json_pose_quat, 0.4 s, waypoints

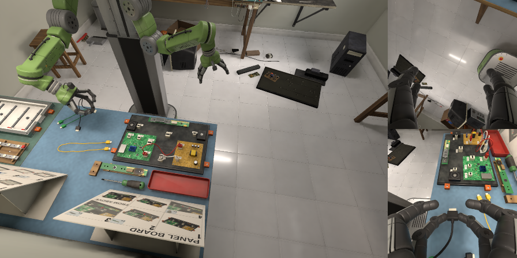R 417 -33 135, -4 67 -74, 100 6 1, 44, tips 18 -30 130, 18 30 131, -18 17 145, -18 -17 145. L 126 524 175, -17 20 -96, 35 -90 -25, 126, tips 18 74 147, 18 -74 147, -18 -74 147, -18 74 147. Base. Camera 911 537 825, -55 -8 -83, -15 99 1
{"right": {"position": [0.417, -0.033, 0.135], "rotation": [0.260, -0.637, -0.681, -0.249], "gripper": 0.044, "thumb": [0.018, -0.030, 0.130], "index": [0.018, 0.030, 0.131], "middle": [-0.018, 0.017, 0.145], "ring": [-0.018, -0.017, 0.145]}, "left": {"position": [0.126, 0.524, 0.175], "rotation": [0.116, -0.974, -0.185, 0.067], "gripper": 0.126, "thumb": [0.018, 0.074, 0.147], "index": [0.018, -0.074, 0.147], "middle": [-0.018, -0.074, 0.147], "ring": [-0.018, 0.074, 0.147]}, "base": [0.000, 0.000, 0.000]}

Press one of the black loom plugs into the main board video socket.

{"right": {"position": [0.413, -0.037, 0.140], "rotation": [0.261, -0.626, -0.696, -0.235], "index": [0.018, 0.030, 0.130], "middle": [-0.018, -0.001, 0.138], "ring": [-0.018, 0.001, 0.138]}, "left": {"position": [0.127, 0.524, 0.175]}}
